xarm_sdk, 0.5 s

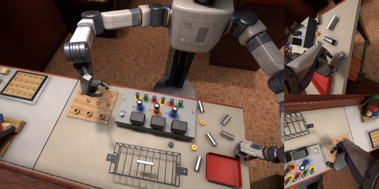R 557 -380 271, -26 46 -85, 59 -62 -52, 20, tips 15 23 124, 16 71 126, 6 44 74, -10 40 66, -22 39 60. L 642 337 18, 31 -4 -95, 64 75 18, 24, tips 15 -20 125, 15 -74 125, 7 -44 74, -10 -40 66, -22 -39 59. Base. Camera 837 -103 854, -45 -14 -88, -23 97 -4
right.set_servo_cartesian([556.8, -379.6, 271.3, -148.7, -6.2, 39.4])
right.set_gripper_position(173)
right.move_thumb(14.8, 22.8, 124.3)
right.move_index(15.5, 71.0, 125.8)
right.move_middle(6.2, 43.7, 74.1)
right.move_ring(-9.9, 39.9, 66.3)
right.move_little(-21.6, 39.4, 59.6)
left.set_servo_cartesian([642.5, 336.6, 18.4, 169.5, 15.2, 136.8])
left.set_gripper_position(214)
left.move_thumb(14.6, -19.6, 124.6)
left.move_index(15.3, -73.7, 125.4)
left.move_middle(6.5, -43.8, 74.3)
left.move_ring(-10.0, -40.2, 66.0)
left.move_little(-21.7, -38.6, 59.1)
base.move(0.0, 0.0, 0.0)

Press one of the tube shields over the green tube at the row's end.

right.set_servo_cartesian([556.8, -380.0, 271.3, -148.7, -6.2, 39.4])
right.set_gripper_position(193)
right.move_thumb(14.7, 19.9, 124.3)
right.move_index(15.0, 73.9, 125.3)
right.move_middle(6.0, 43.9, 73.9)
right.move_ring(-9.9, 39.8, 66.3)
right.move_little(-21.4, 39.4, 59.7)
left.set_servo_cartesian([642.7, 336.3, 10.6, 169.4, 15.2, 136.7])
left.set_gripper_position(193)
left.move_thumb(15.2, -22.7, 124.6)
left.move_index(15.3, -71.1, 125.4)
left.move_middle(6.5, -43.9, 74.5)
left.move_ring(-10.1, -40.6, 65.4)
left.move_little(-21.4, -38.6, 59.2)
base.move(-0.2, 0.0, 0.0)
